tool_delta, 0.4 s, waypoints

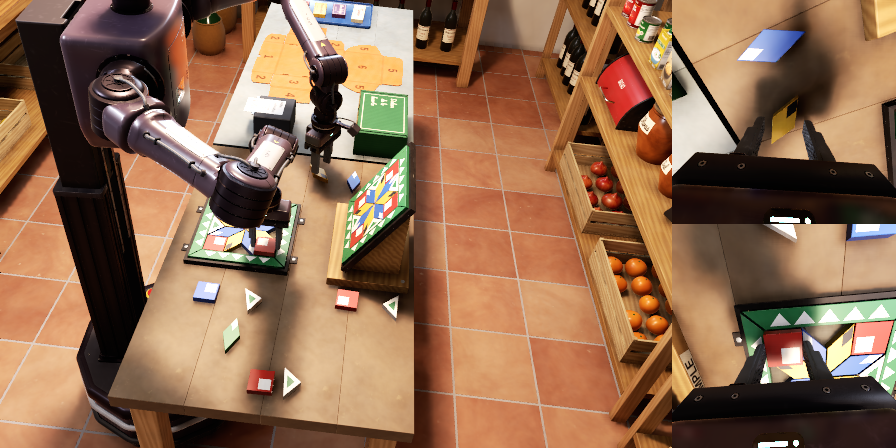R -90 1031 1053, 0 100 0, -100 0 9, 48. L 36 1030 1372, 0 100 0, -52 0 -85, 50. Base. Camera 1073, 5 67 74, 100 -7 0

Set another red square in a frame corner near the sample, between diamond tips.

R500500510500499500515 L500501500500500500500 B499500500
